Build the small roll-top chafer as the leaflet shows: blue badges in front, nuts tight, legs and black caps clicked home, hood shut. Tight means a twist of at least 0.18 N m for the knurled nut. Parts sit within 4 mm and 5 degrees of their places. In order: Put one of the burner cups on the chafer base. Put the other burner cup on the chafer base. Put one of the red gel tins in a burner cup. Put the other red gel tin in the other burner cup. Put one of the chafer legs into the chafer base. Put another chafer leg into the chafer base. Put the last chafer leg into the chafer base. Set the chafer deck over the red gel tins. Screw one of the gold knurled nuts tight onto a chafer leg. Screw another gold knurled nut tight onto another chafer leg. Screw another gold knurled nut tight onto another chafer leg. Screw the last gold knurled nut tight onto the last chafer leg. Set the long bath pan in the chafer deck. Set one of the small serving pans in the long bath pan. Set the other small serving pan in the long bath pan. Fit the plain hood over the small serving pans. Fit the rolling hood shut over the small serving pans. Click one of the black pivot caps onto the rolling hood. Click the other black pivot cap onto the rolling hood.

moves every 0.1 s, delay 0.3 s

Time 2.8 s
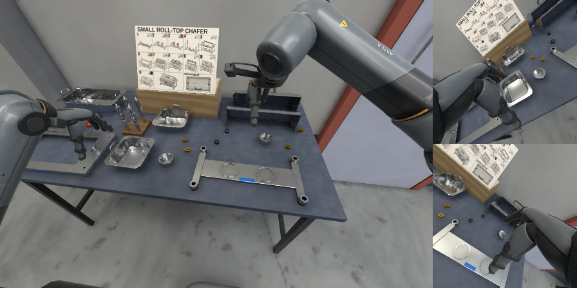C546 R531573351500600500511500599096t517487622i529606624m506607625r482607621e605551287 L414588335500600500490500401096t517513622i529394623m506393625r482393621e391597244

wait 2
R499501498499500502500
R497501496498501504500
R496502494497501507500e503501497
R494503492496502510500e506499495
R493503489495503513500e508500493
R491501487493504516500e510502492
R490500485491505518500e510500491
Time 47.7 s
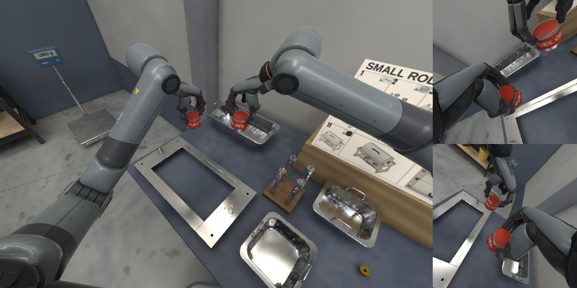C546 R523578351500600500431500572046t517516624i526579625m506578624r486543556e609557285 L483586363500600500441500420046t518484624i526422625m506421624r486457556e427597295

Rt501517498i499490499m500493499 B432501482
B433501482
B436501482
B439501484
Rt502516497i499491498m500494498 B444501485
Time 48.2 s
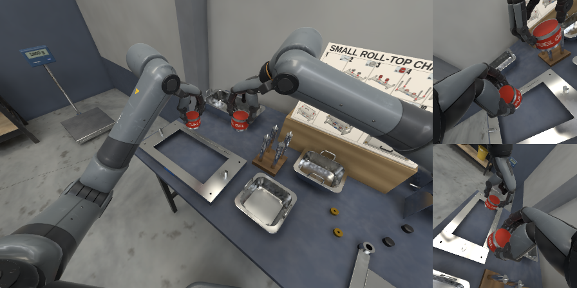C546 R523578351500600500431500572046t517516624i526579625m506578625r486543556e609557282 L483586364500600500441500420046t517484624i526422625m506421624r486457556e427597293

Rt502515498 B450501487
Ri499492499m500494499 B457501489
Rt501516497i499491499 Lt502482497i499509499m500509498 B465500492
Rt501518497i499490499m500493499 B474500495
B484500496
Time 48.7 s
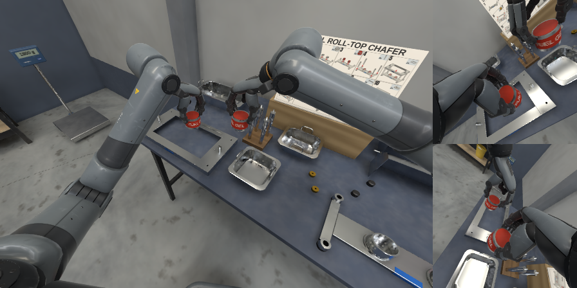C545 R523578351500600500431500572046t517515624i526579624m506578624r486543556e610557283 L483586364500600501441500420046t517484624i526422625m506421624r486457556e427597293

Rm500492498 B493500497
B498500494
Rt502517497 B500500486
B501500474
R502499498 L502499498 B501500463
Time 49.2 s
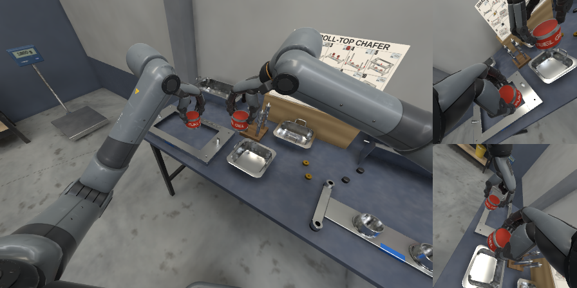C546 R523578351500600500431500572046t517516624i526579625m506578625r486543556e610557282 L483586364500600501441500420046t517484624i526422625m506421624r486457556e427597292

B500500453
B500500446
R501499499 L501499500 B500500439
L501499500 B500500433
R501499499 B500500427
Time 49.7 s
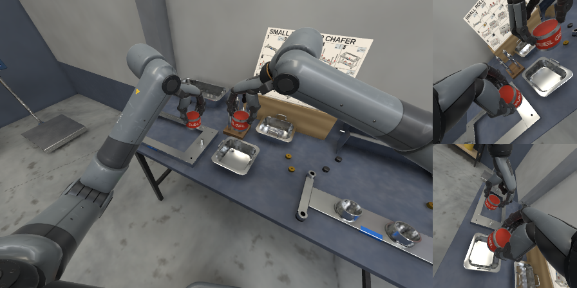C546 R524578351500600500431500572046t517516624i526579625m506578625r486543556e610557282 L483586363500600500441500420046t517484624i526422625m506421624r486457556e427597292

B500500424
B500500422
B500500422
B500500422
L500499499 B500500425
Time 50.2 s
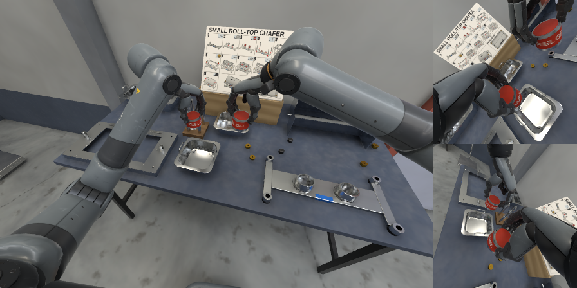C546 R524578351500600500431500572046t517516624i526579625m506578625r486543556e610557282 L483586364500600500441500420046t517484624i526422625m506421624r486457556e427597292

B500500429
B500500435
B500500442
B500500450
L498499499 B500500460
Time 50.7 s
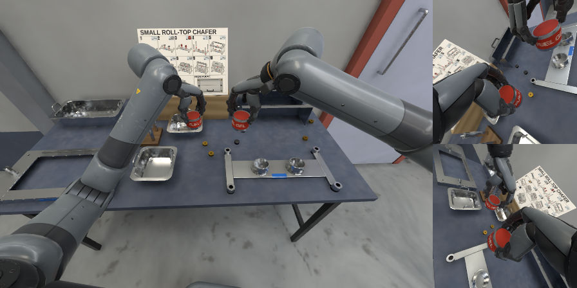C546 R524578351500600500431500572046t517516624i526579625m506578625r486543556e610557282 L483586364500600500441500420046t517484624i526422625m506421624r486457556e427597293

R498500500 B500500470
L498500500 B500500480
R498499500 L498500500 B500500491
hold
Lt501482497
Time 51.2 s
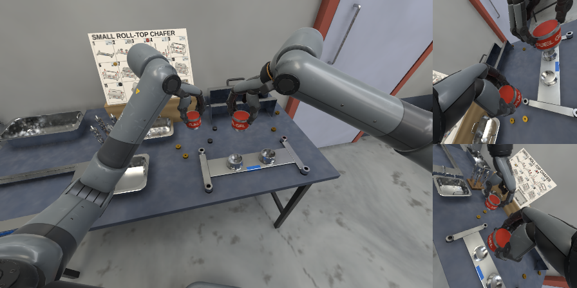C546 R524578351500600500431500572046t517516624i526579625m506578625r486543556e609557282 L483586364499600500441500420046t517484624i526422625m506421624r486457556e427597293

hold
hold
L500499500
hold
hold
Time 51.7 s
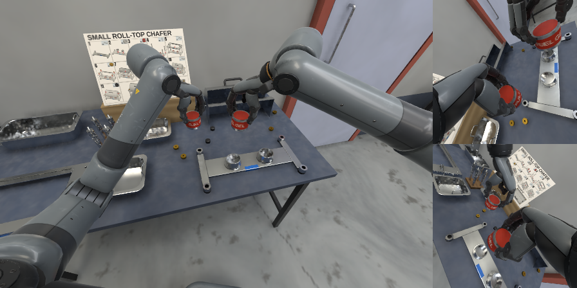C546 R524578351500600500431500572046t517516624i526579625m506578625r486543556e610557282 L483586363500600500441500420046t517484624i526422625m506421624r486457556e427597292

R510511505500504500500
R521523511500509500500
R530531515500512500500
R533536517500514500500
R534538517500515500500
R534537517500514500500
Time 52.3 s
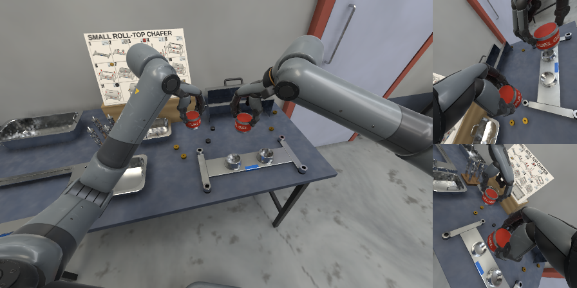C546 R528583354500600500436500577046t517516624i526579625m506578625r486543556e612559280 L483586364500600500441500420046t517484624i526422625m506421624r486457556e427597293

R534537517500514500500
R534538518501515500500
R533538517501514500500
R531538516500513500500
R521535511500509500500e499511496
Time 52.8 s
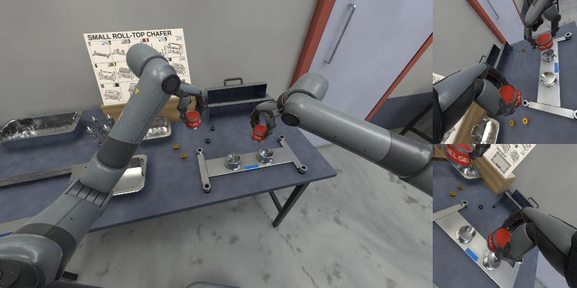C546 R549606364500600499461500592046t517516624i526579625m506578624r486543556e616569272 L483586364500600500441500420046t517484624i526422625m506421624r486457556e427597292

R509530505501504500500
R503518501501502499500
R501508499
R500501500
hold
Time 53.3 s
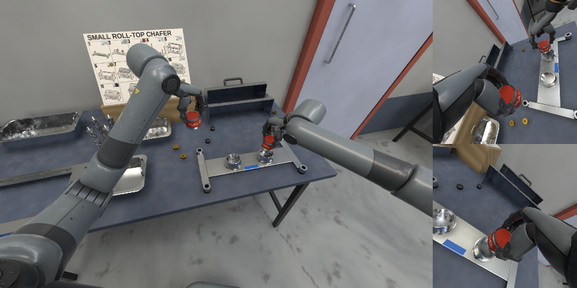C546 R560625370500600500477500597046t517516624i526579625m506578624r486543556e615575270 L483586364500600500441500420046t517484624i526422625m506421624r486457556e427597292

hold
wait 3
R499498499
hold
hold
hold
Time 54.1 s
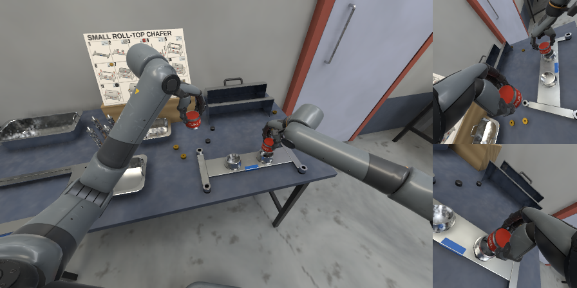C546 R560626370500600500478500598046t517516624i526579625m506578624r486543556e615575270 L483586364500600500441500420046t517484624i526422625m506421624r486457556e427597292

R498506495
R497512491
R498513492
R499511497
R499512499
